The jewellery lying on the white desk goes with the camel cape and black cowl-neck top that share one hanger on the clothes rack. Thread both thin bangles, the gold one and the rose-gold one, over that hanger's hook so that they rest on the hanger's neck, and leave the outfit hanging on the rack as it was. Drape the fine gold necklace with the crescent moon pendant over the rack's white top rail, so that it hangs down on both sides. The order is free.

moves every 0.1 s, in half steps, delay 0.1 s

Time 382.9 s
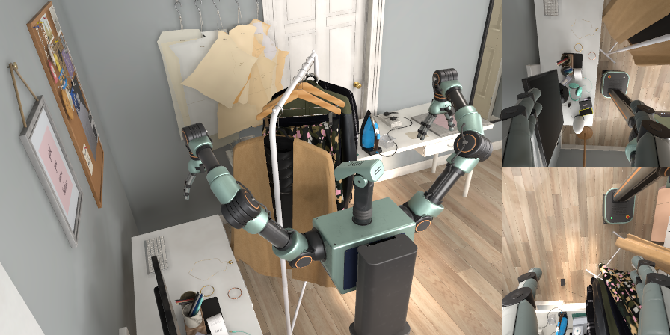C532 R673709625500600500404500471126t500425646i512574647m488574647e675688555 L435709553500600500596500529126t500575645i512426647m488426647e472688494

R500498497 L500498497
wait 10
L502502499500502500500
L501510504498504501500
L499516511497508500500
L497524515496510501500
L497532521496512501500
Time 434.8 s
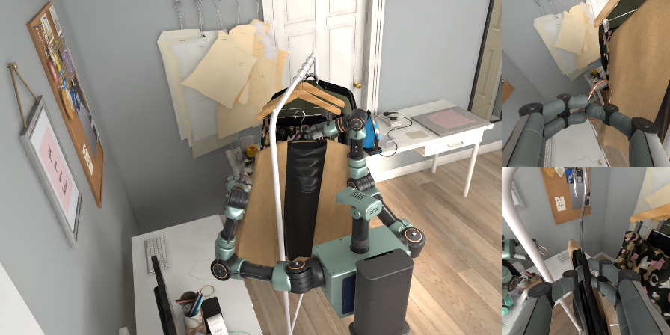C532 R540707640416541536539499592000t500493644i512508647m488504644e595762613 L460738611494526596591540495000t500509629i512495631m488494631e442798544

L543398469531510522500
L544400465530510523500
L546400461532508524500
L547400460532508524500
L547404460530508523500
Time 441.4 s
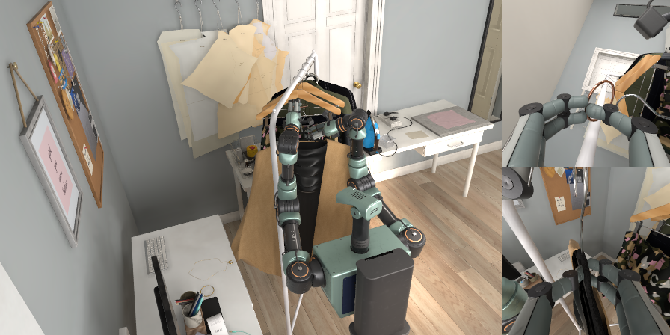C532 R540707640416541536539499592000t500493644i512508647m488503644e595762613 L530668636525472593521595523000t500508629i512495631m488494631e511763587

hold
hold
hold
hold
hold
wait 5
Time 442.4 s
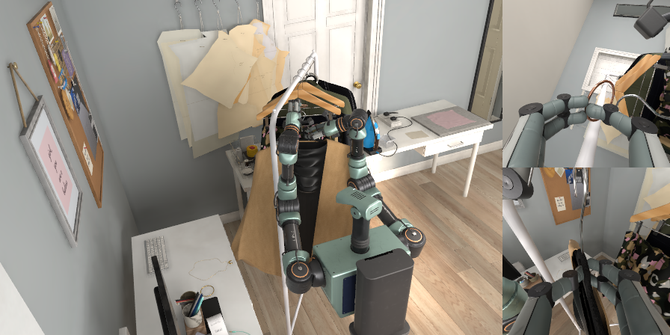C532 R540707640416541536539499592000t500493644i512508647m488503644e595762613 L530668636525472593521595523000t500508629i512495631m488494631e511763587

hold
L502502497
L502508497
L501514498
L502518497
L503522495
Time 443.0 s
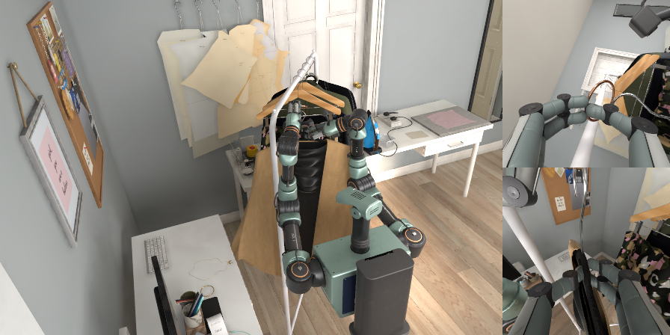C532 R540707640416541536539499592000t500492644i512508647m488503644e595762613 L530670636525472593521595523000t500508629i512495631m488494631e512765588

L503524495
L503524495
L505524493
L505524493
L502524494
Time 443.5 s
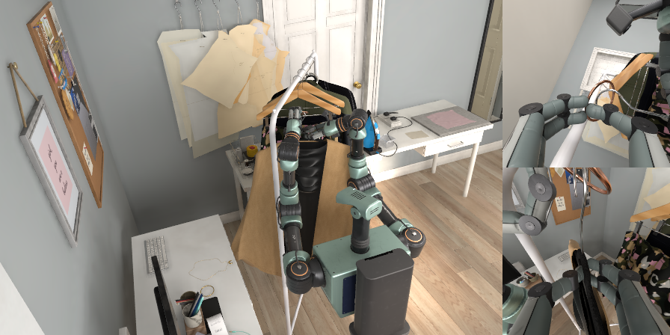C532 R540707640416541536539499592000t500492644i512508647m488503644e595762613 L530677636525472593521595523000t500508629i512495631m488494631e513771590

L502526494
L505528493
L503530495
L503532495
L505532493
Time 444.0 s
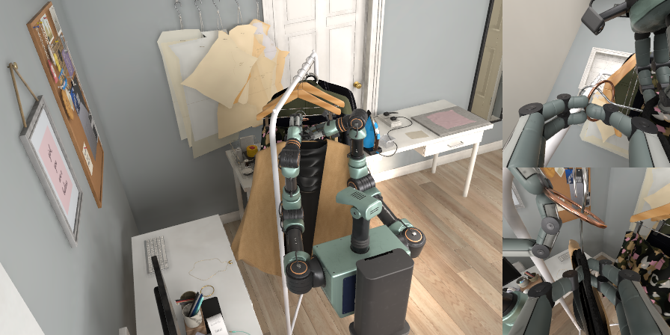C532 R540707640416541536539499592000t500492644i512508647m488503644e595762613 L531685636525472593521595523000t500508629i512495631m488494631e517781591

L505532493
L502530494
L502522494
L502512494
L502504494
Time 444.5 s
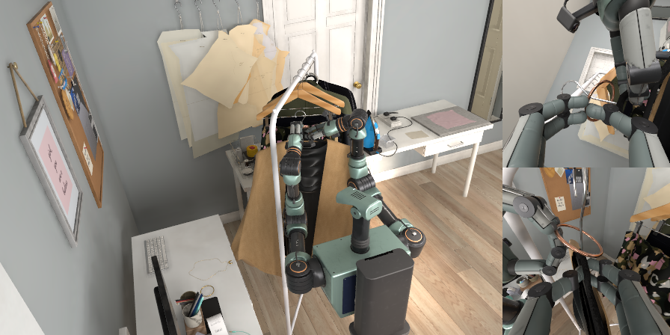C532 R540707640416541536539499592000t500492644i512508647m488503644e595762613 L531693635525472593521595523000t500508629i512495631m488494631e520788591

L502500497
L502498497
Lt500497499i500507494m500507495
hold
hold
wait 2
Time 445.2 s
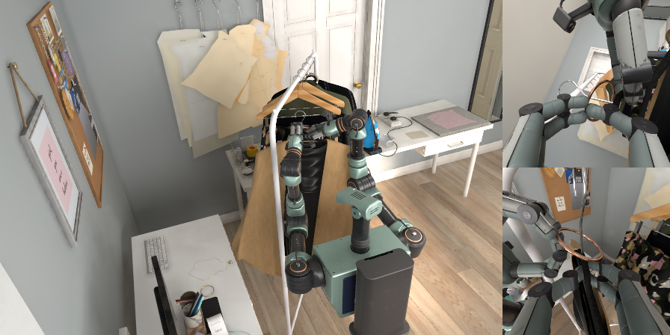C532 R540707640416541536539499592000t500492644i512508647m488503644e595762613 L531694636525472593521595523000t500509629i512495631m488494631e521788591

hold
hold
hold
hold
hold
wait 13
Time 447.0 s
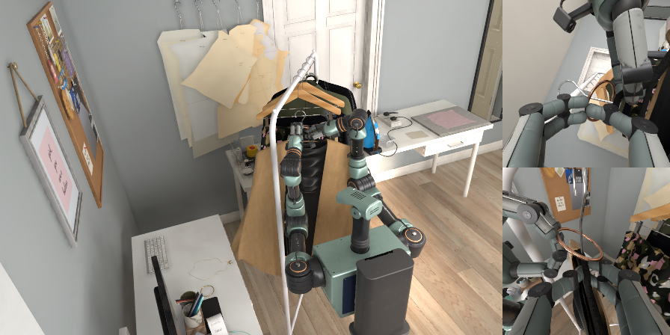C532 R540707640416541536539499592000t500492644i512508647m488503644e595762613 L531694636525472593521595523000t500509629i512495631m488494631e521788591

Rt500518490i500484492m500480487
hold
hold
hold
hold
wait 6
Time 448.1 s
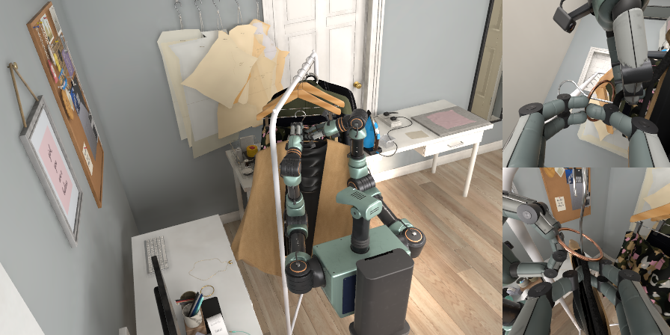C532 R540707640416541536539499592000t500492644i512508647m488503644e595762613 L531694636525472593521595523000t500509629i512495631m488494631e521788591

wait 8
Li500506495m500506495
Lt500499500i500503498m500503498
Lt500501500i500499500m500499500
Lt500502500i500498500m500498500
Lt500503500i500497500m500496500
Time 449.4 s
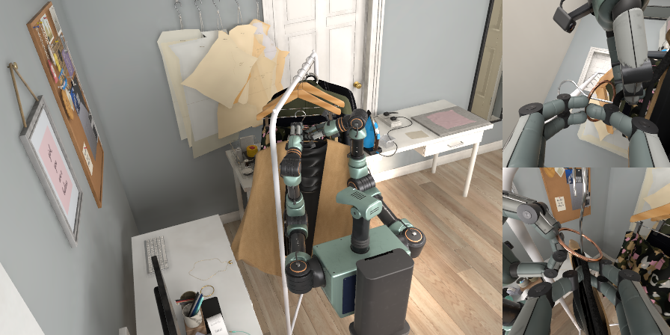C532 R540707640416541536539499592000t500492644i512508647m488503644e595762613 L531694636525472593521595523000t500509629i512494631m488494631e521788591

Lt500505500i500495500m500495500
Lt500510500i500489500m500490500
Lt500509500i500489500m500490500
hold
hold
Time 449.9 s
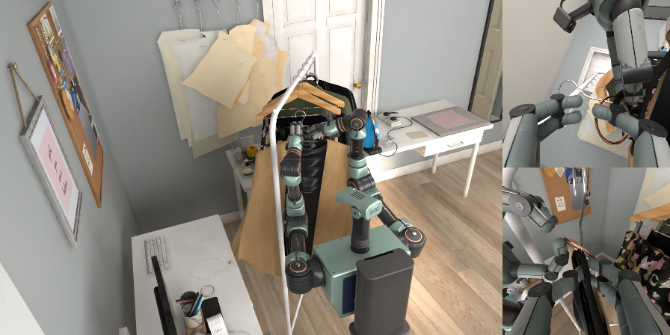C532 R540707640416541536539499592000t500492644i512508647m488503644e595762613 L531694635525472593521595523016t500518629i512485631m488485630e521788591

hold
hold
Lt500499500
hold
hold
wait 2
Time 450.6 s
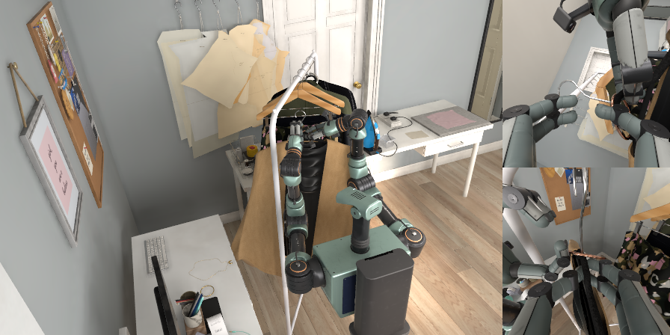C532 R540707640416541536539499592000t500492644i512508647m488503644e595762613 L531694636525472593521595523022t500520629i512481631m488481631e521788591

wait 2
L500498493
L500498490
L499498484497500501500
L498498479
L495494472497500501500
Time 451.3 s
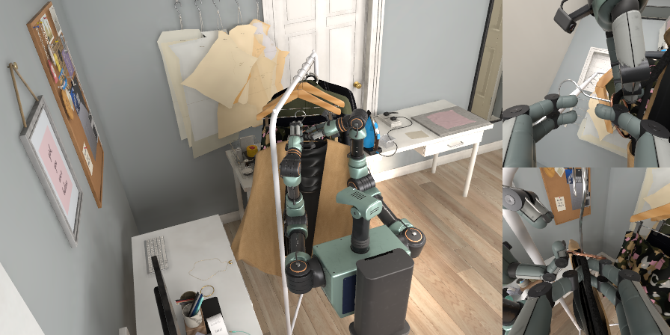C532 R540707640416541536539499592000t500492644i512508647m488503644e595762613 L531694635525473593521595522022t500520629i512481631m488481631e520788591

L492490465494500501500
L489482456493502503500
Ri500485493m500481488 L486472446493502503500
L480462437493504500500
L473454430492506497500
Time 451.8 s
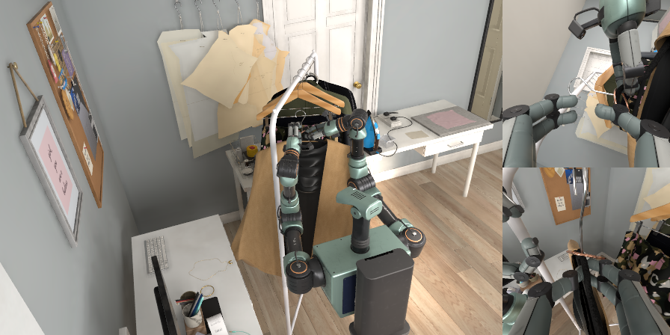C532 R540707640416541536539499592000t500492644i512508647m488503644e595762613 L528691626526477594520596518022t500520629i512481631m488481631e513780591

L462454425493508495500
L451456420493508493500
L438464421488508489500
L428474425484506484500
L421490438480504479500
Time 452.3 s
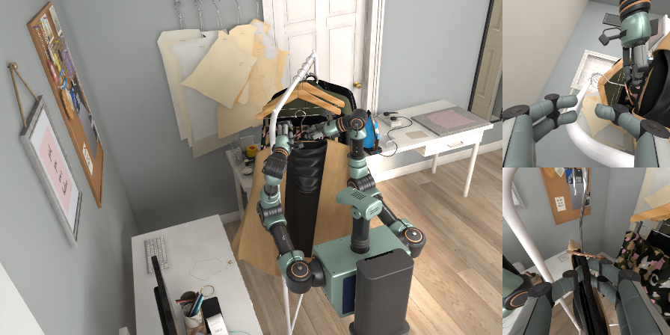C532 R540707640416541536539499592000t500492644i512508647m488503644e595762613 L517681607531483594526596508022t500520629i512481631m488481631e489762583

L416502449478502475500
L416512466478500475500
L416522478477498474500
L418532489475498473500
L422538497476496471500
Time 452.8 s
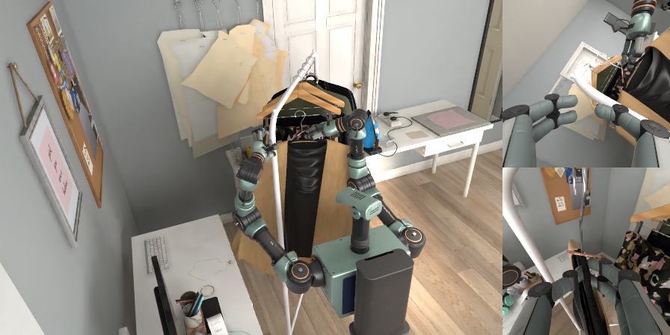C532 R540707640416541536539499592000t500492644i512508647m488503644e595762613 L494683596529495595546588490022t500520629i512481631m488481631e466758568

L423542505476494471500
L425548514475492473500
L429552519475492473500
L432556521475490473500
L434560522477488474500
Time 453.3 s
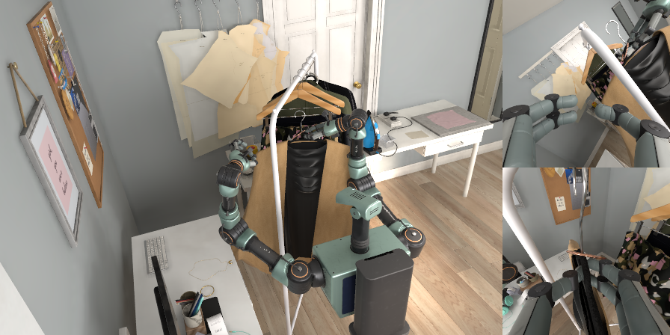C532 R540707640416541536539499592000t500492644i512508647m488503644e595762613 L473696599525510596568569475022t500520629i512481631m488481631e453767558

L434564525475488476500
L435570528474488475500
L437572527475488476500
L439578528475486476500
L441580525476484478500
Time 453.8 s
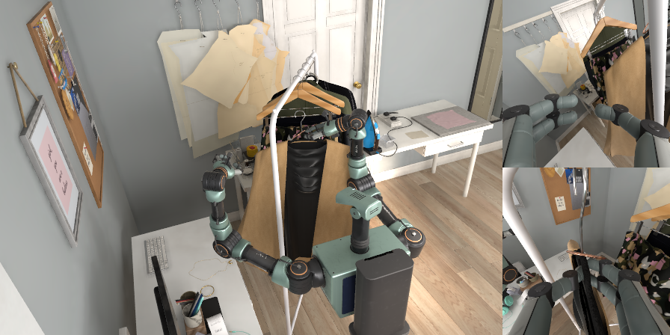C532 R540707640416541536539499592000t500492644i512508647m488503644e595762613 L454714607519526595585544470022t500520629i512481631m488481631e446778552

Rt500519489 L444582524475484480500
L446582521476486481500
L450586519476484481500
L451588517475484483500
L454590514477484484500
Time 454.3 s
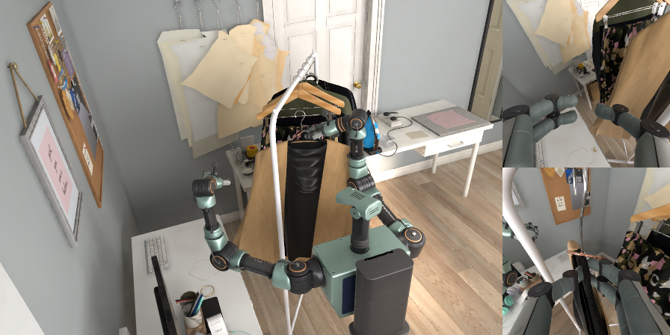C532 R540707640416541536539499592000t500493644i512508647m488503644e595762613 L438738614513543589595521476022t500520629i512481631m488481631e442789545

L455592512476484486500
L455592508476484486500
L458594505476484486500
L461596500476482488500
L462598498475482490500
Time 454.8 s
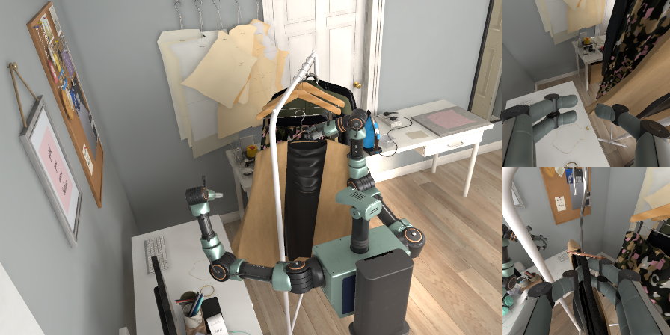C532 R540707640416541536539499592000t500493644i512508647m488503644e595762613 L425763617509560579599502487022t500520629i512481631m488481631e440798540

L465596495477484491500
L465598490477484491500
L467598484476484493500
L469600481476484493500
L470598477476484493500
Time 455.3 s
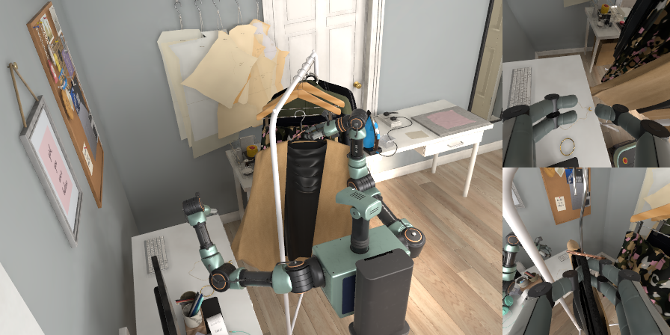C532 R540707640416541536539499592000t500493644i512508647m488503644e595762613 L415790616504575565600493503022t500520629i512481631m488481631e440806533

L472596473475484495500
L474596470476484496500
L477596467476486496500
L477594460475486497500
L481592457477486498500
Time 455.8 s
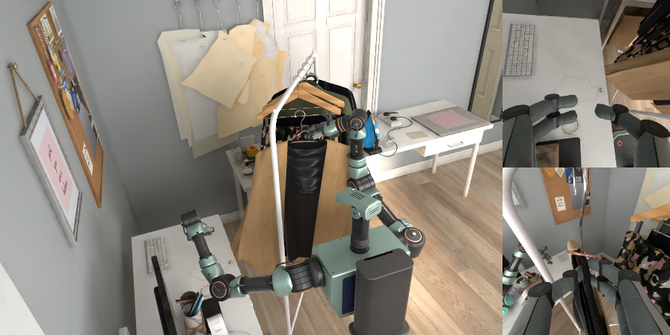C532 R540707640416541536539499592000t500493644i512508647m488503644e595762613 L407818609500588547598489519022t500520629i512481631m488481631e440813526

L483592454476486500500
L483586451476488500500
L485582448476488500500
L484582445476488500500
L487580445476488500500
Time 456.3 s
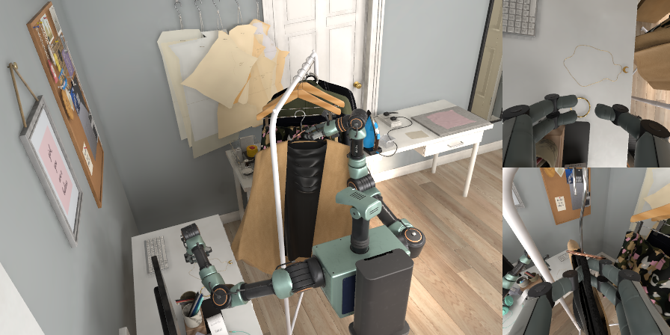C532 R540707640416541536539499592000t500493644i512508647m488503644e595762613 L401842597497596527594494532022t500520629i512481631m488481631e441818519

L489578446478490500500
L493572451481492499500
L494568459481494499500
L497560473485496497500
L500554483490498498500
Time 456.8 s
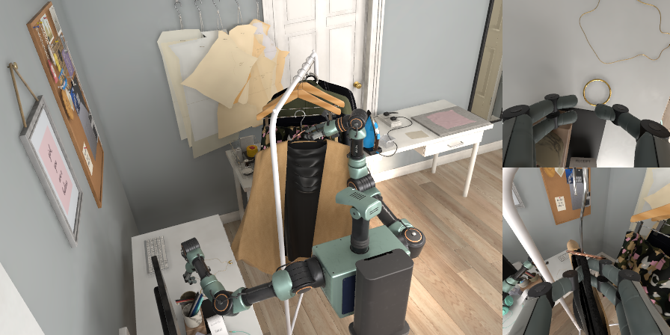C532 R540707639416541536539499592000t500493644i512508647m488503644e595762613 L397863584496600507591500541022t500520629i512481631m488481631e443823515

L501546491492498497500
L502536494494500498500
L502524497497500498500
L504514498498500499500
L504504498
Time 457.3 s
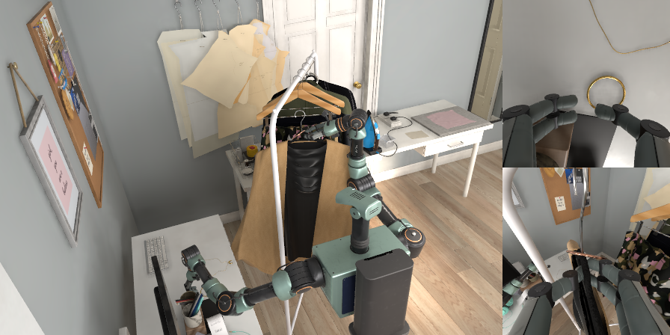C532 R540707640416541536539499592000t500493644i512508647m488503644e595762613 L397875582500600500591500542022t500520629i512481631m488481631e446828519

L504500498
hold
hold
hold
hold
hold
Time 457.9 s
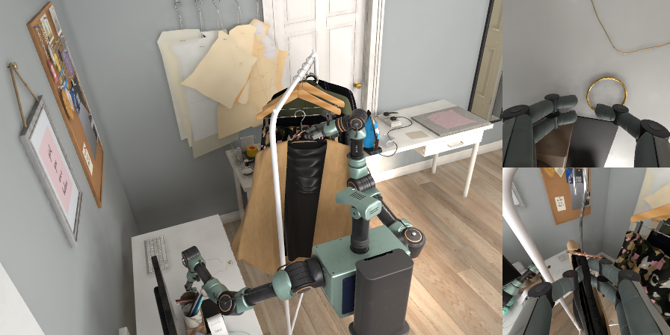C532 R540707640416541536539499592000t500493644i512508647m488503644e595762613 L397877582500600500591500542022t500520629i512481631m488481631e446828519

L503494499
hold
hold
L504496498
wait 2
L504498498
Rm500482489 L504500498
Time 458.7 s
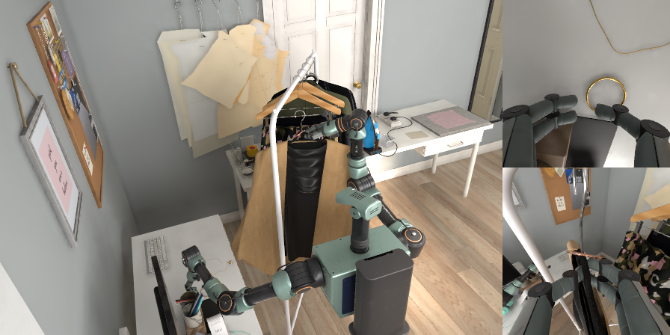C532 R540707640416541536539499592000t500493644i512508647m488503644e595762613 L397876582500600500591500542022t500520629i512481631m488481631e446828520

L502502497
L502504497
L502506497
L504508498
L503508499
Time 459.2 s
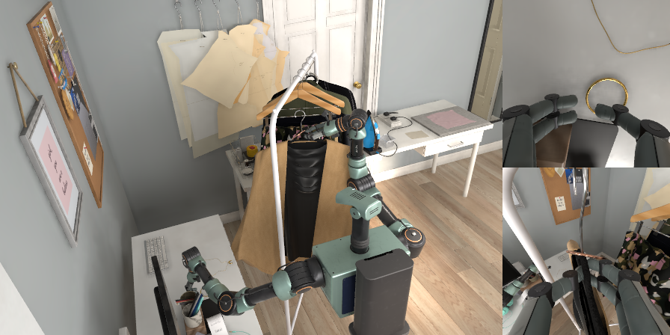C532 R540707640416541536539499592000t500493644i512508647m488503644e595762613 L397878582500600500591500542022t500520629i512481631m488481631e446829520

L501508498
L502508497
L502506497
L504506498
L504506498
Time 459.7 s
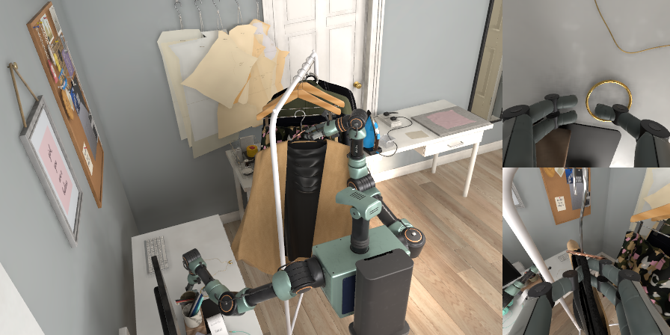C532 R540707640416541536539499592000t500493644i512508647m488503644e595762613 L397881582500600500591500542022t500520629i512481631m488481631e447830520

L502508497
L502508497
L503508499
L504508498
L504506498
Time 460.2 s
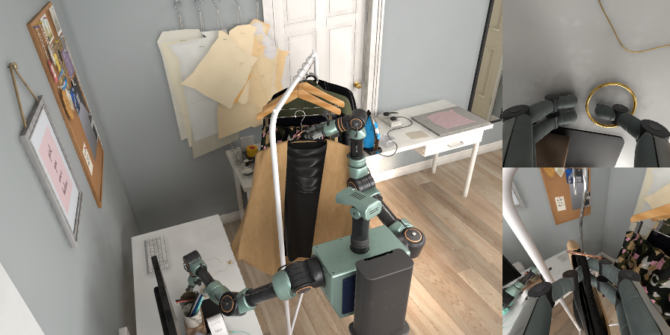C532 R540707640416541536539499592000t500493644i512508647m488503644e595762613 L397884582500600500591500542022t500520629i512481631m488481631e448831520

L502506497
L502496497
R502496497
hold
hold
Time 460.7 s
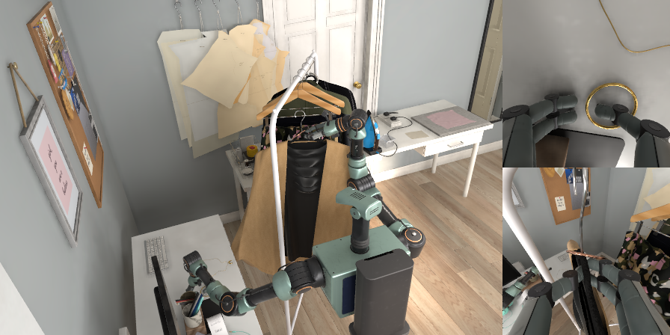C532 R539708640416541536539499592000t500493644i512508647m488503644e595762613 L397885582500600500591500542021t500520629i512481630m488481630e448831521

hold
hold
Lt500495500i500505500m500505500
hold
L504498498
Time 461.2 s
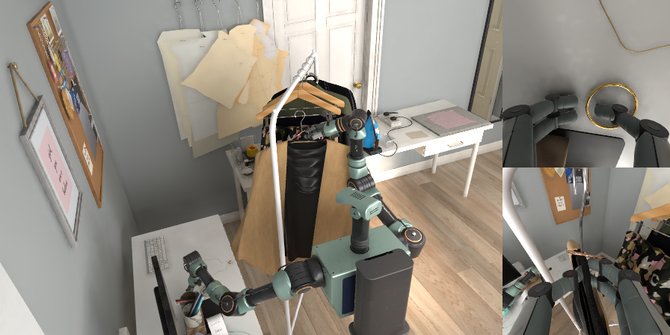C532 R540707640416541536539499592000t500493644i512508647m488503644e595762613 L397885582500600500591500542015t500517629i512484630m488484630e448831521

Lt500497500i500505500m500505500
Li500505500m500505500
Lt500497500
L502500497t500497500i500505500m500505500
Lt500496500i500505500m500505500
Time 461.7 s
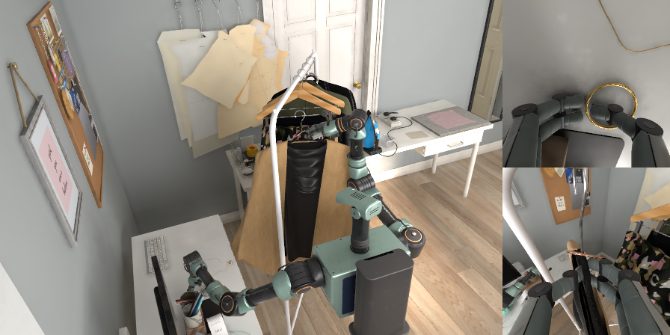C532 R540707640416541536539499592000t500493644i512508647m488503644e595762613 L397885582500600500591500542006t500513629i512490630m488489630e448831520

Rt500520488 L502498497
Lt500496500i500504500m500504500
Lt500496500
Lt500501500i500501500m500499500
Lt500499499i500502499m500501499
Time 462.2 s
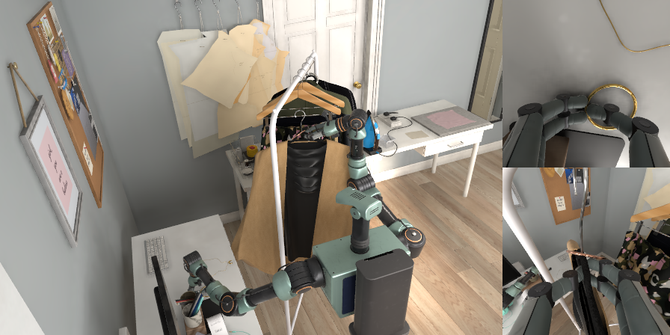C532 R540707640416541536539499592000t500493643i512508647m488503644e595762613 L397885582500600500591500542000t500509630i512494631m488494631e448831520

Lt500499498i500502498
Lt500497499i500503499m500503499
hold
hold
hold
L503496499
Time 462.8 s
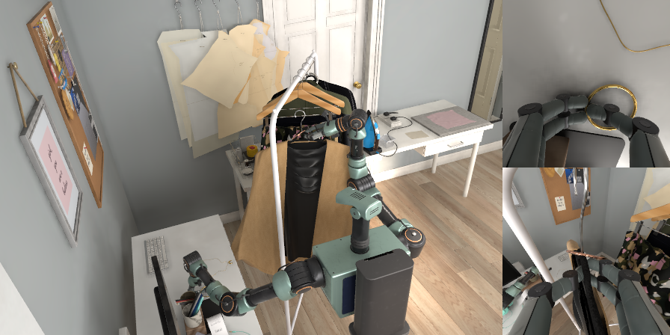C532 R540707640416541536539499592000t500493643i512508647m488503644e595762613 L397885582500600500591500542000t500509629i512494631m488494630e448831520

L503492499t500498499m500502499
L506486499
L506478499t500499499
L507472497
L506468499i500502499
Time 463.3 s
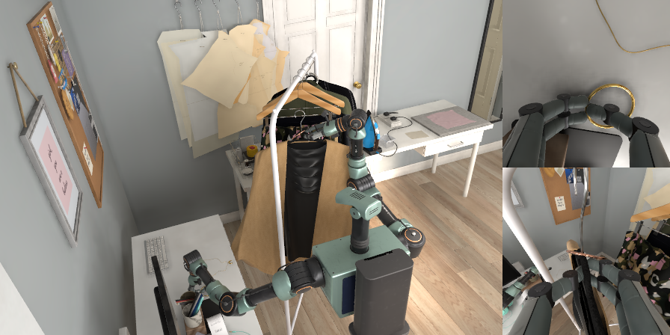C532 R539708640416541536539499592000t500493643i512508647m488503644e595762613 L397883582500600500591500542000t500509629i512494631m488494630e448831520

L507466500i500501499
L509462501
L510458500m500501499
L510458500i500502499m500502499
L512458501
